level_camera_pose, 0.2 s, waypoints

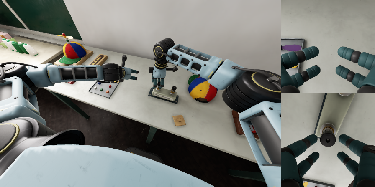R 97 432 382, 0 100 0, 2 0 -100, 36, tips 19 -26 131, 19 26 131, -19 26 131, -19 -25 131. L -70 417 458, 24 66 71, 95 -1 -32, 26, tips 19 21 109, 19 -21 109, -19 -21 109, -19 21 109. Base. Head 17 54. Camera 543, 0 81 58, 100 0 0
R524608345500600500502500400036t500500500i500500500m500500500r500500500 L482604365524566571595499468026t500500500i500500500m500500500r500500500 B500500500 E500500

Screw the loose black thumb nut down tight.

R525608343500600500562500422036 L482604365524567571595499469027t500500501i500500501m500501499r500499499 E500499
